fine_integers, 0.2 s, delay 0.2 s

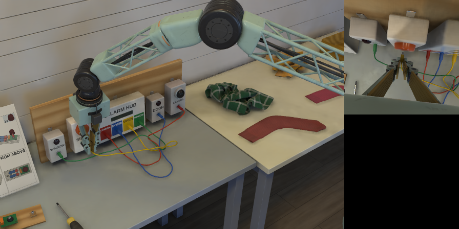R 710 -830 80, 0 -17 -98, -100 1 0, 10. Camera 1257 413 1127, -50 -66 -56, -80 59 1
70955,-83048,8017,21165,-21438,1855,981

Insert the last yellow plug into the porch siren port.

70897,-84687,7924,21143,-21474,1870,0
